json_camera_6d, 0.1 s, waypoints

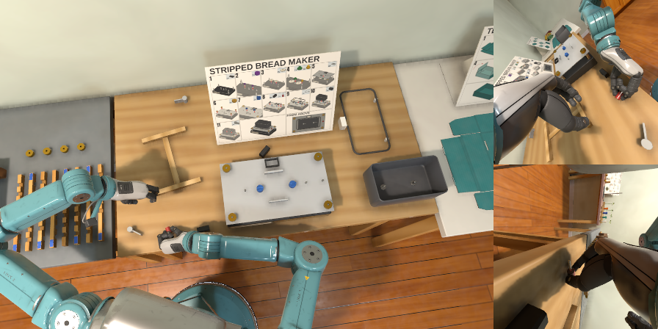R -255 219 1174, -34 -36 87, -88 46 -15, 2, tips 15 35 124, 16 60 125, 7 44 71. L -312 105 1075, 0 32 95, -97 24 -8, 35, tips 15 -22 124, 24 -72 125, 6 -72 125. Base. Camera 1195, 0 -32 -95
{"right": {"position": [-0.255, 0.219, 1.174], "rotation": [0.341, 0.812, 0.474, -0.877, 0.457, -0.152], "gripper": 0.002, "thumb": [0.015, 0.035, 0.124], "index": [0.016, 0.060, 0.125], "middle": [0.007, 0.044, 0.071]}, "left": {"position": [-0.312, 0.105, 1.075], "rotation": [0.250, 0.918, -0.309, -0.968, 0.238, -0.076], "gripper": 0.035, "thumb": [0.015, -0.022, 0.124], "index": [0.024, -0.072, 0.125], "middle": [0.006, -0.072, 0.125]}, "base": [0.000, 0.000, 0.000]}

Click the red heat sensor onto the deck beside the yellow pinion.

{"right": {"position": [-0.255, 0.220, 1.173], "rotation": [0.341, 0.812, 0.474, -0.877, 0.456, -0.152], "gripper": 0.000, "thumb": [0.017, 0.047, 0.120], "index": [0.018, 0.049, 0.121], "middle": [0.007, 0.044, 0.067]}, "left": {"position": [-0.312, 0.105, 1.075], "rotation": [0.237, 0.919, -0.314, -0.972, 0.226, -0.071], "gripper": 0.035, "thumb": [0.016, -0.021, 0.124], "index": [0.025, -0.071, 0.126], "middle": [0.007, -0.072, 0.125]}, "base": [0.000, 0.000, 0.000]}
